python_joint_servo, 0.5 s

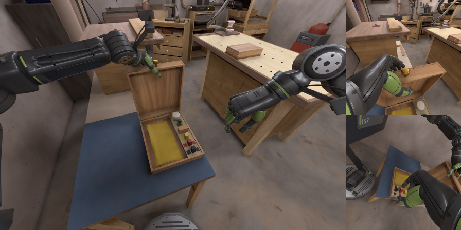R joints 88 69 -66 120 122 -79 -35, 342 -198 273, 0 0 -100, 0 100 0, 15, tips 15 26 124, 15 68 125, 7 44 74, -10 40 66, -21 39 59. L joints 106 33 -96 91 61 -56 103, 642 62 322, 30 -52 -80, -92 -37 -11, 67, tips 15 -5 125, 21 -86 125, 4 -87 125, -13 -88 122, -28 -89 109. Torso joints 433. Base. Camera 105 -3 579, 70 -1 -71, -2 -100 0
right.servo_j([1.534, 1.201, -1.155, 2.094, 2.133, -1.379, -0.616])
right.gripper.move(0.015)
right.move_thumb(0.015, 0.026, 0.124)
right.move_index(0.015, 0.068, 0.125)
right.move_middle(0.007, 0.044, 0.074)
right.move_ring(-0.010, 0.040, 0.066)
right.move_little(-0.021, 0.039, 0.059)
left.servo_j([1.855, 0.571, -1.678, 1.580, 1.056, -0.969, 1.793])
left.gripper.move(0.067)
left.move_thumb(0.015, -0.005, 0.125)
left.move_index(0.021, -0.086, 0.125)
left.move_middle(0.004, -0.087, 0.125)
left.move_ring(-0.013, -0.088, 0.122)
left.move_little(-0.028, -0.089, 0.109)
torso.move(0.433)
base.move(0.000, 0.000, 0.000)

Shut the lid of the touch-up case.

right.servo_j([1.531, 1.200, -1.157, 2.093, 2.130, -1.377, -0.618])
right.move_index(0.014, 0.068, 0.125)
left.servo_j([1.861, 0.686, -1.674, 1.967, 0.910, -0.943, 1.902])
left.gripper.move(0.065)
left.move_thumb(0.016, -0.006, 0.125)
left.move_index(0.021, -0.087, 0.125)
left.move_little(-0.028, -0.089, 0.110)
torso.move(0.434)
